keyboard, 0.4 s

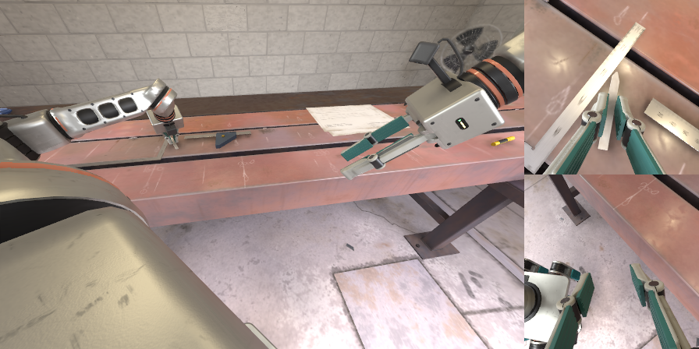R 184 221 283, -57 80 19, 32 0 95, 52. L -382 392 652, -32 82 47, 83 0 56, 11. Camera 1265, 0 67 74, 100 0 0

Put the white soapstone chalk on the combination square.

L> d1 r25 w1 e12 x11
